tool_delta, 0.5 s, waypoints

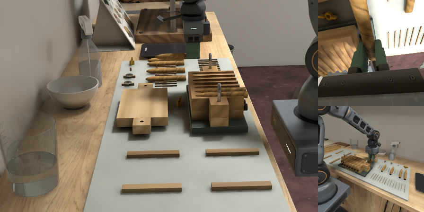R 84 422 1358, -1 100 0, 1 0 100, 17. Base. Camera 557, -1 40 92, 100 3 0

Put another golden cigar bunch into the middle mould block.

R436396473500499500497 B500500500
